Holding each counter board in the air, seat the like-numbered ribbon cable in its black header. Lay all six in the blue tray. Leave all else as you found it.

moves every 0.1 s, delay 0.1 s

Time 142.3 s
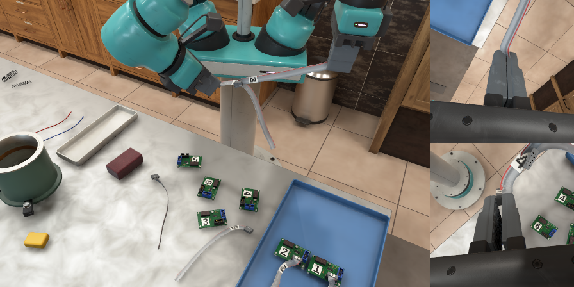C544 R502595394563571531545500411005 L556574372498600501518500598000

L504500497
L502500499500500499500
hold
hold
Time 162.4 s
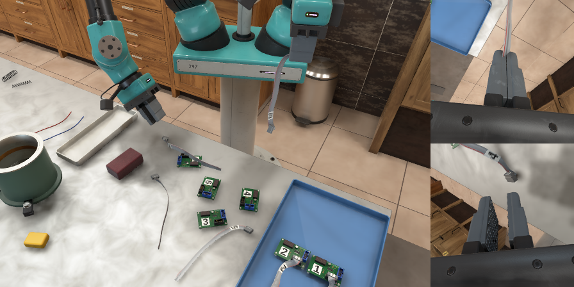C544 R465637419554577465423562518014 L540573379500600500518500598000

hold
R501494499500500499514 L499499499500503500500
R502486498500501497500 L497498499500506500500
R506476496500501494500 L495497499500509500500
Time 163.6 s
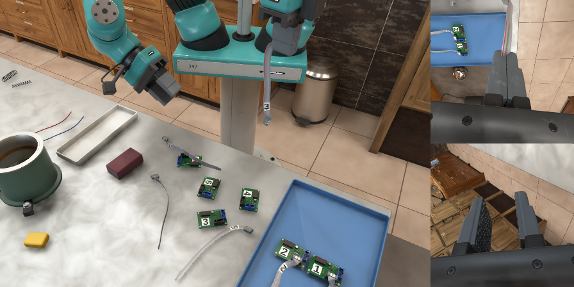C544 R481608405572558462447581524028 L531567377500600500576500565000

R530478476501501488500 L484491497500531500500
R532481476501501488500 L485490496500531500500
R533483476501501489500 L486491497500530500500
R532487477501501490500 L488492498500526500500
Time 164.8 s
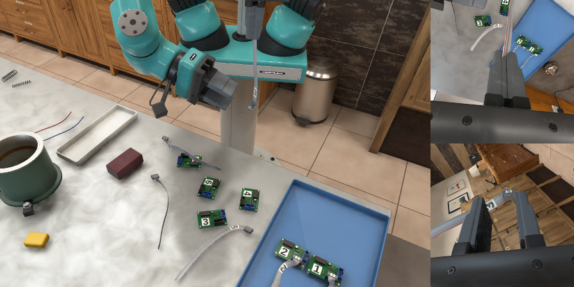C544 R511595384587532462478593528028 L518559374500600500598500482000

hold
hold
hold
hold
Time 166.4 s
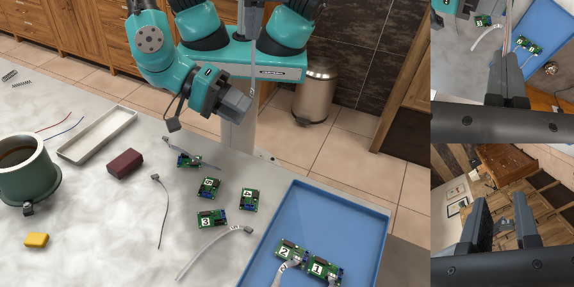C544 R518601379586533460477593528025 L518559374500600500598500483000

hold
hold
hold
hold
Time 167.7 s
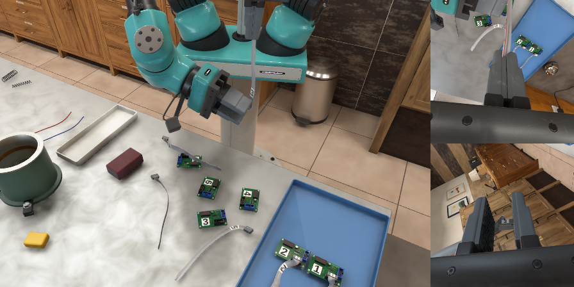C544 R518601379586533460477593528022 L518559374500600500598500483000

hold
hold
R499500500501500501500
R498500500501500502500
hold
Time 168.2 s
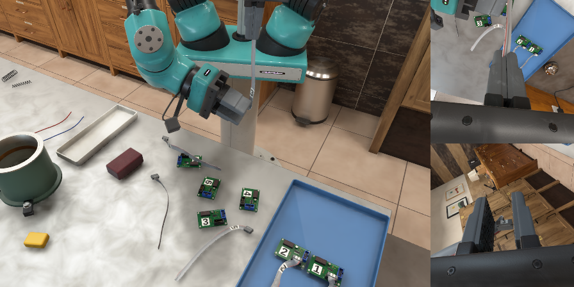C544 R517601379585534460476593528022 L518559374500600500598500483000

hold
R500500500500500500485
hold
hold
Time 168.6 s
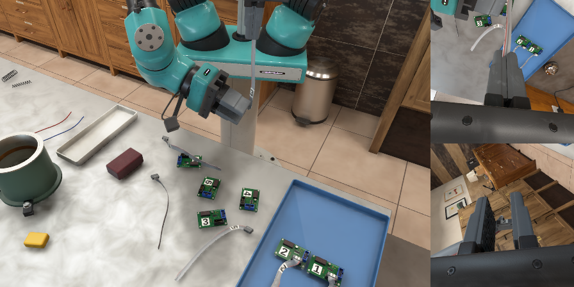C544 R517601379585535460476593528017 L518559374500600500598500483000

hold
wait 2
L507502498
L516505497
L525510496
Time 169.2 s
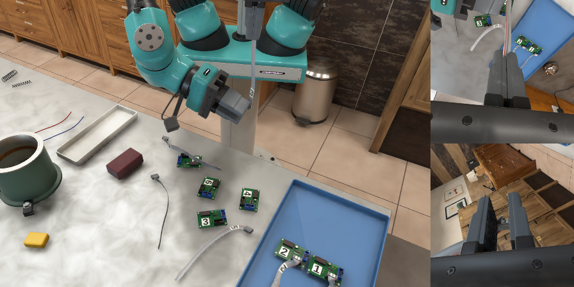C544 R517601379585535460476593528016 L520560374500600500598500483000

L531514495
L534519494
L533522494
L531524494
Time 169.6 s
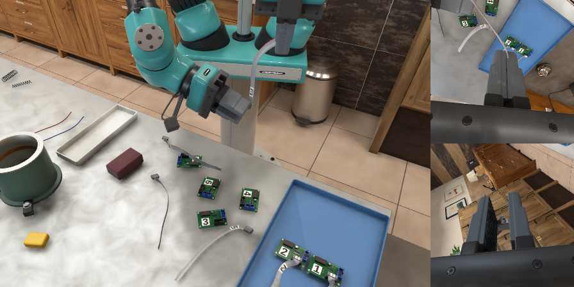C544 R517601379585535460476593528016 L533567371500600501598500483000

L527525495
L521521497
L513515498500500500516
L506508499
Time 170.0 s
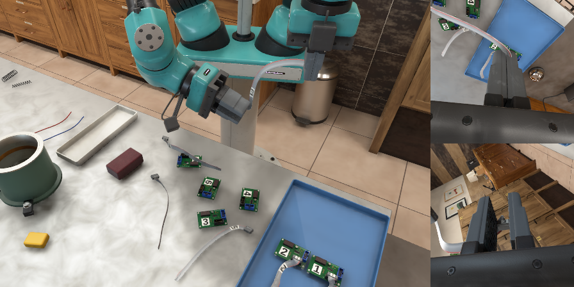C544 R517601379585535460476593528016 L544577370500600501598500482000

hold
L500499500
hold
L504498499
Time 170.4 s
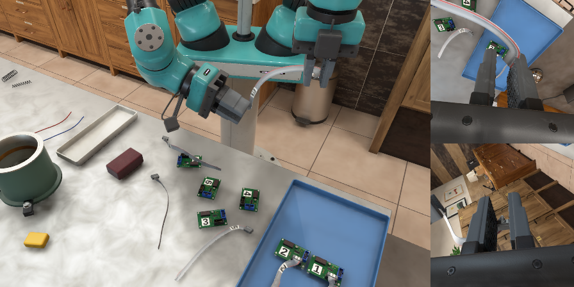C544 R517601379585535460476593528016 L545578369500600501598500482016

L507497499
L509497499
R499500500 L506498498499499500538
R493498502499499501500 L498504496500494500500
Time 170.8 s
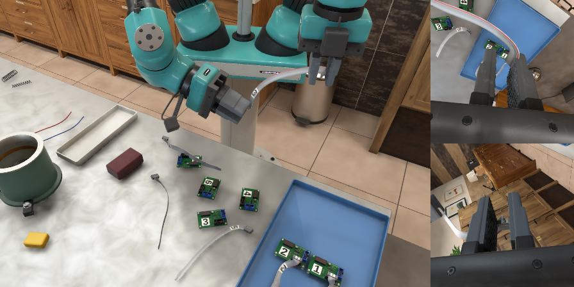C544 R517601379585535460476593528016 L548577369500600500598500483016

R485495505497498503500 L488512495500487500500
R475492509491495509500 L476523491500478500500
R468490512484490515500 L467532488500469499500
R464490513477485522500 L461538486500464499500
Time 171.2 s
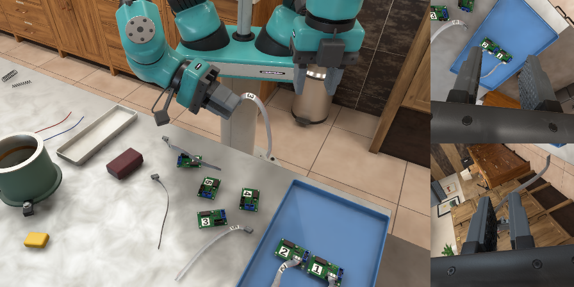C544 R508598382584539461465592517016 L541584366500600500600500509050

R464489514472481526500 L459540485500461500500
R464489514471478528500 L460541485500460500500
R462490514471475528500 L459543485500460500500
R463490514473474527500 L461541486499461500500
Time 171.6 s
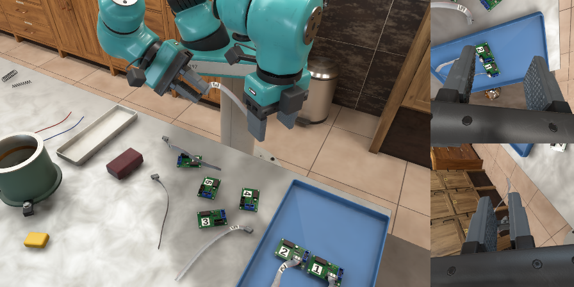C544 R492593388577555466436569466016 L523602359500600501578499563054

R463489514474472527500 L460544485499460500500
R464489514475470526500 L462544486500460500500
R463490513476468525500 L463545487500461500500
R465490513479468524500 L466545488499464500500
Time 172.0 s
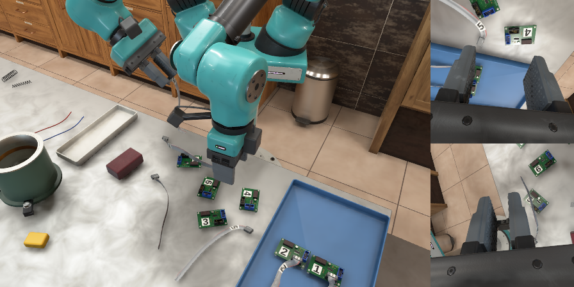C544 R476589394565571473444521420016 L506621353500600501528499596054

R468491512482470521500 L470545488499469500500
R477493509487477515500 L478539491500479500500
R485496506492485510500 L485532494500489500500
R493498503496492505500 L492522496499495500500
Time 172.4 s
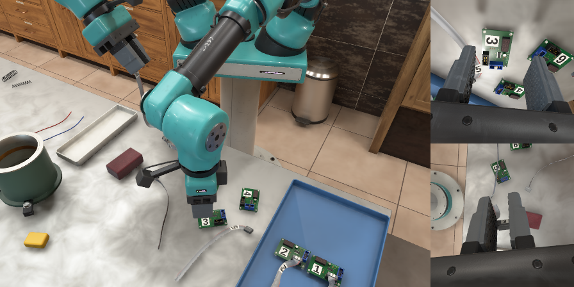C544 R464585399554581478478488403016 L494639349500600501488499599054

L496511498
L499504499
L500502500
R500500500
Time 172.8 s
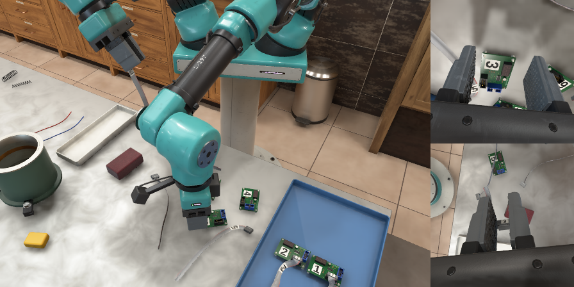C544 R463585399553582478483486403016 L492644348500600500486500599054

hold
hold
hold
hold
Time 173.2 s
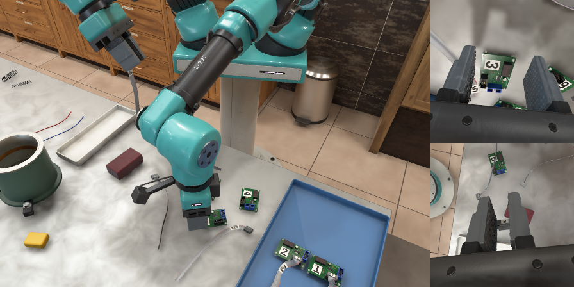C544 R463585399553582478483486403016 L493644348500600500486500599054

hold
hold
hold
hold
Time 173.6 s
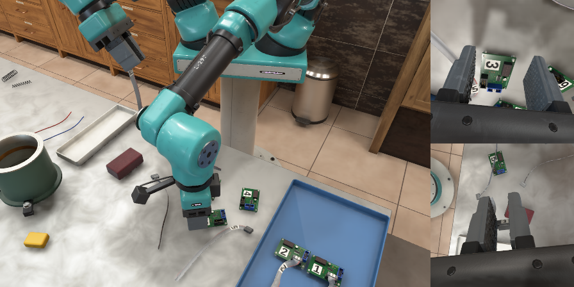C544 R463585399553582478483486403016 L493644348500600500486500599054

hold
hold
hold
hold
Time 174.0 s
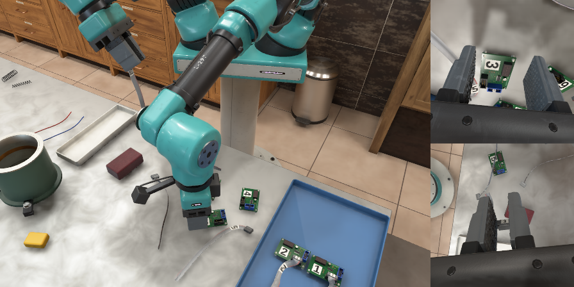C544 R463585399553582478483486403016 L493644348500600500486500599054

hold
hold
hold
hold
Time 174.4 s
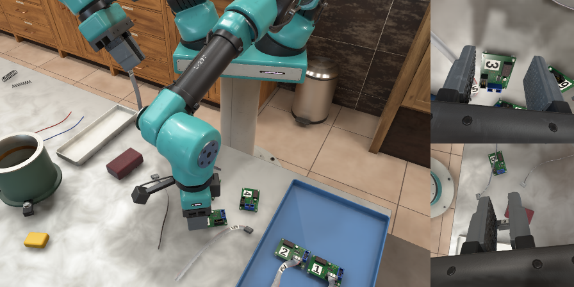C544 R463585399553582478483486403016 L493644348500600500486500599054

hold
hold
hold
hold
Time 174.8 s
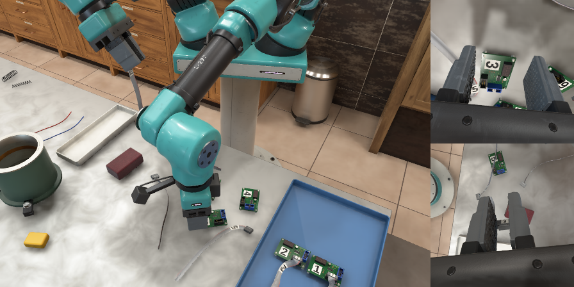C544 R463585399553582478483486403016 L493644348500600500486500599054

hold
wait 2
L500503499500500500496
L500507499
L501511498499500500500
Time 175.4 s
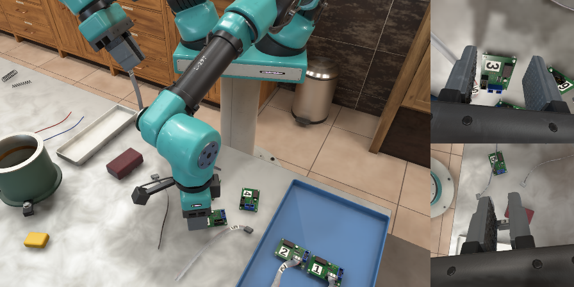C544 R463585399553582478483486403016 L493646348500600500486500599050

L501512498
L500510499
L499506500500500500476
hold
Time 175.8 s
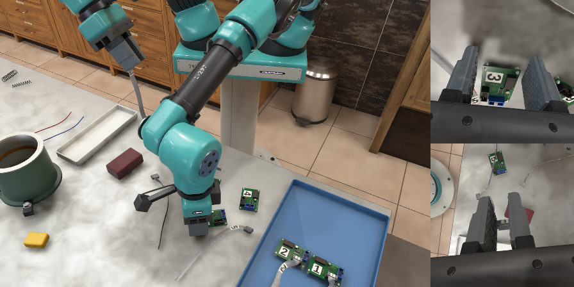C544 R463585399553582478483486403016 L493650348500600499486501599041

L500501500
hold
L500500500
L500497500
L500492500500500501500
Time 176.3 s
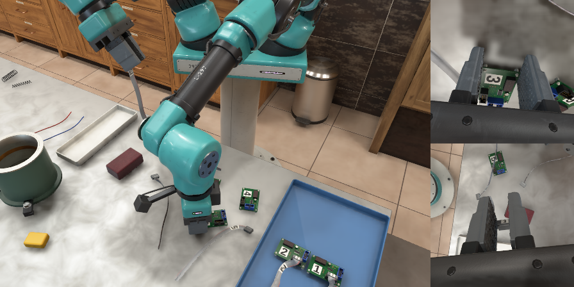C544 R463585399553582478483486403016 L493649347500600499486501599039

L500481501500499502500
L500471502500496503500
L500462504502491507500
R501500500 L500459507504486513500
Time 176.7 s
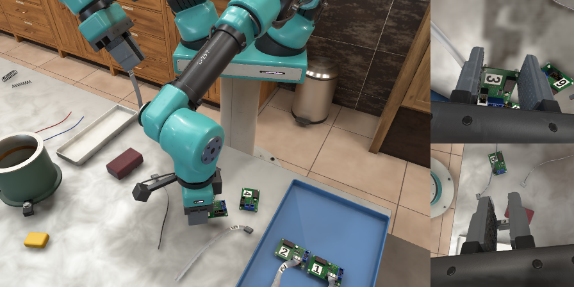C544 R463585399553582478483486403016 L493638348494600499479499598039

R509500500500500501500 L501459509505481518500
R519499499 L501459511507477521500
R533499498500500501500 L501461514511476522500
R546499497 L502461516513476523500
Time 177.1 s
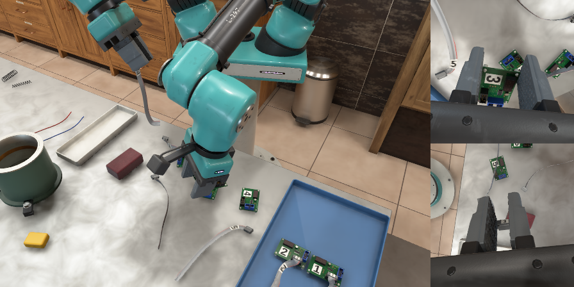C544 R471585399552583478483485403016 L493620354464593503451479585039

R554500496500500501500 L503463517514477522500
R557501495500500501500 L504462519516478522500
R556501492500500501500 L505463520519480522500
R553502490 L506464521520482522500
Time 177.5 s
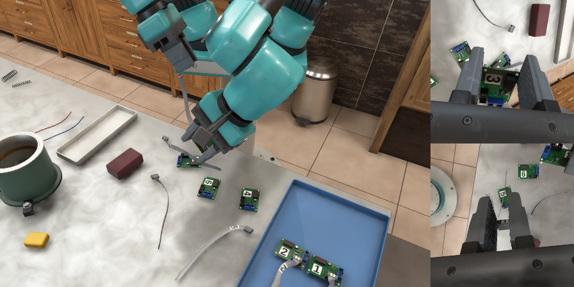C544 R496585396550584479483486403016 L495604362435575506440443556039

R544504489499500501500 L505467521520484521500
R534506489 L506470519519486519500
R522505490 L505477515516490514500
R511503493 L504486510510495509500
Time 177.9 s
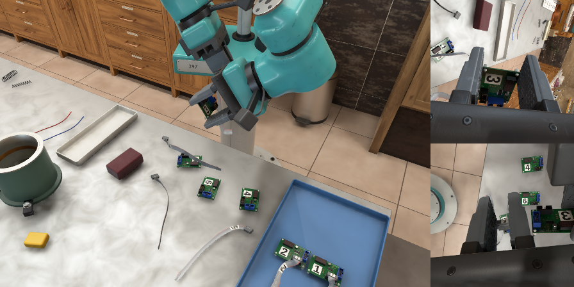C544 R511587392549584478483485403016 L497591370416554507450417525039

R503502497 L501494505505498505500
L501498501
hold
hold
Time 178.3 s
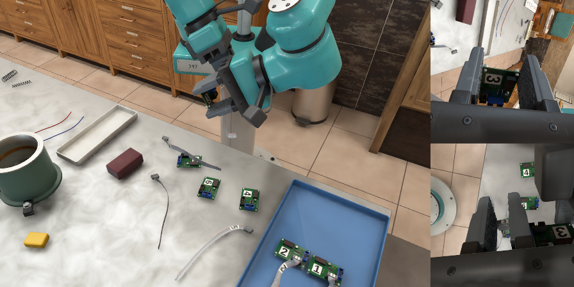C544 R512588391550584478483484403016 L497590371413549508453414520039

L500501500
hold
hold
hold
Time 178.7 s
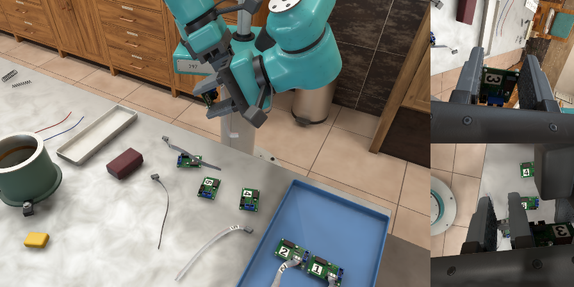C544 R512588391550584478483485403016 L497590371413549508453414521039

hold
hold
hold
hold
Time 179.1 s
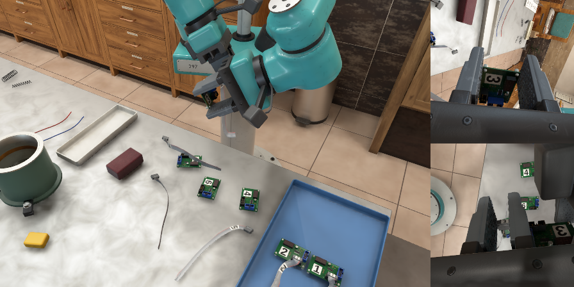C544 R512588391550584478483485403016 L497590371413549508453414521039

hold
hold
R500500497
R499500493500500499500
R497500488500500498500
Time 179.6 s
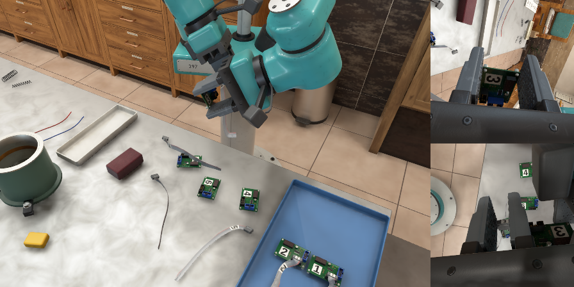C544 R512588390550584478483485403016 L497590371413549508453414521039

R496500485499500497500
R497501485499500497500
R497501487499500498500
R498500491
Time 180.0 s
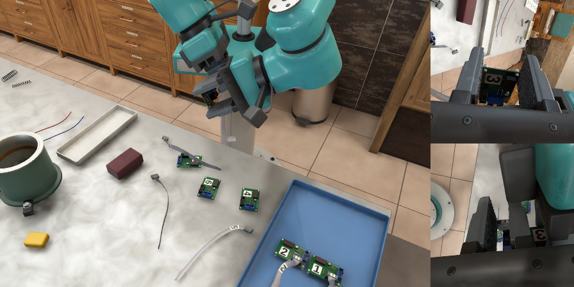C544 R510588383553582477483484403016 L497590371413550508453414521039

R499500495
hold
hold
R500500500
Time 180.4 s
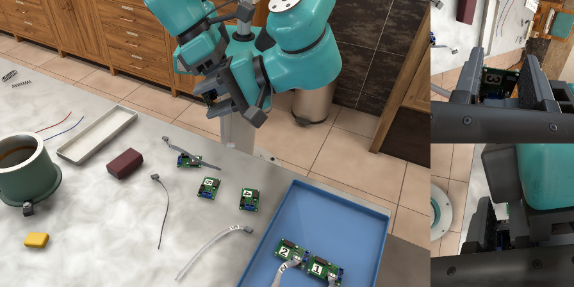C544 R510588382553581477483484403016 L497590371413549508453414521039

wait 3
R499501500500500499500
R499502499
R499503499
R499502500
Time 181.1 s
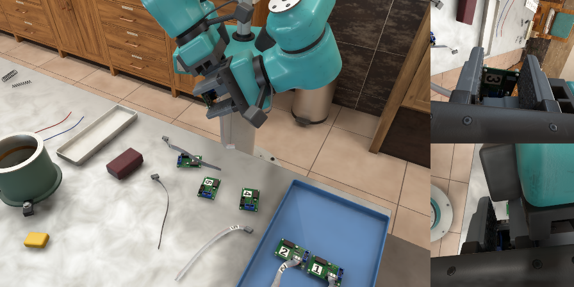C544 R510589382554581477482484403016 L497590371413549508453414521039

R498502500
hold
R498502500500500501500
hold
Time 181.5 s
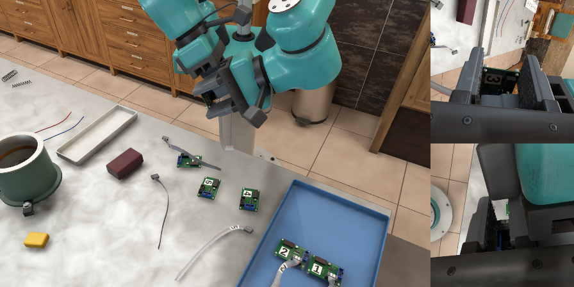C544 R509589382554581477482484403016 L497590371413549508453414521039

R498501500500501501500
hold
hold
hold
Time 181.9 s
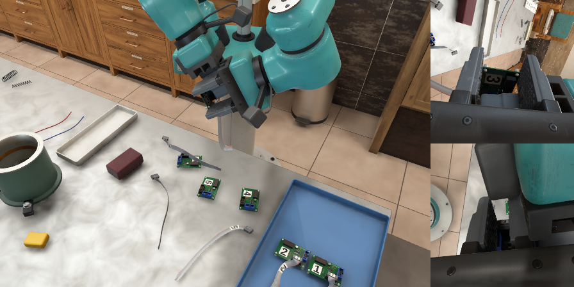C544 R509590382553581476482484403016 L497590371413549507453414521039

R499501500500500500510
R499501500500500500505
hold
hold
R499498501
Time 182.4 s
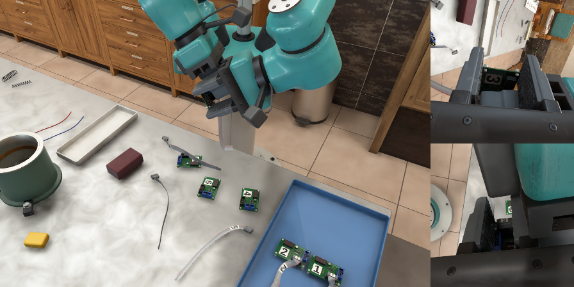C544 R508590382553581476482484403021 L497590371413549508453414521039

R498495502
R494488504501501500500
R490480507502503500500
R488478510506510498515
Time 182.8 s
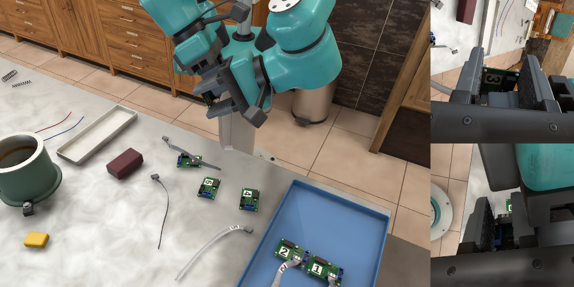C544 R507586383553582477480485403021 L497590371413549508453414521039

R489484510512521496500
R491491508516531494500
R493497506519538492500
R493500505521541490500
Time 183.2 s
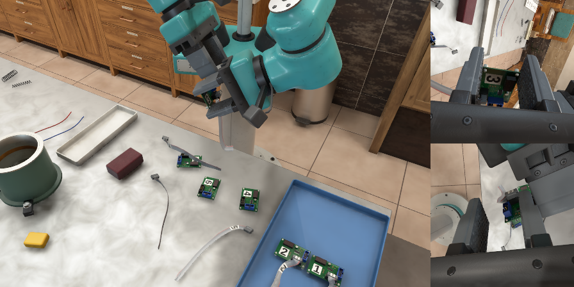C544 R502580387550583474446505416036 L497590371413549508453414521039

R493503503520541490500
R493504502520541490500
R494505500519541489500
R496507497517538489500
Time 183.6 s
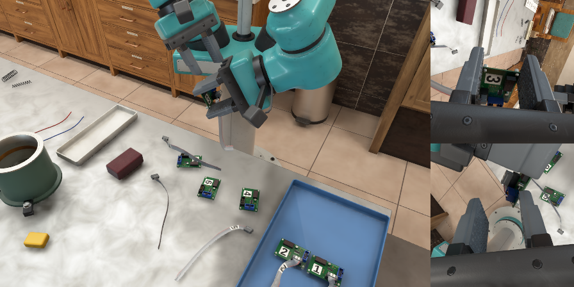C544 R499581388545584470412535468036 L497590371413549508453414521039

R500511493514532491500
R505516490510523494500
R510521489505512497500
R511523490501504499500
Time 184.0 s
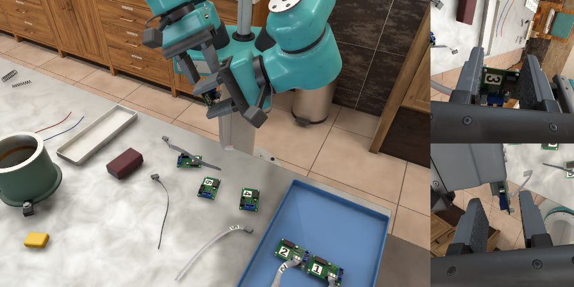C544 R500587385541585467413547514036 L497590371413550508453414521039

R509517493
R506511496500500500471
R503505499
hold
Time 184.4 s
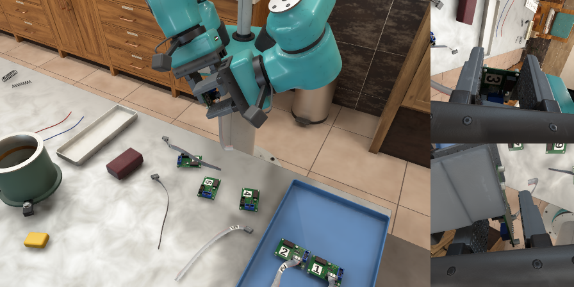C544 R503594382541585467413548515027 L497590371413550508453414521039

R500500500
hold
hold
hold
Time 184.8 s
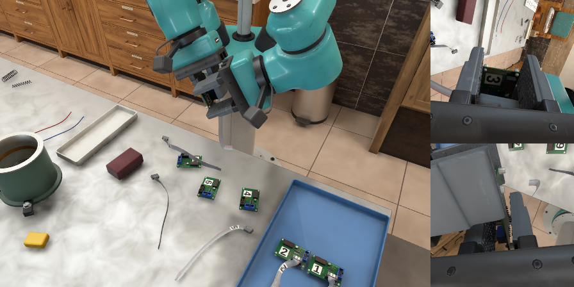C544 R503594382541585467413548515019 L497590371413549508453414521039

hold
hold
hold
hold
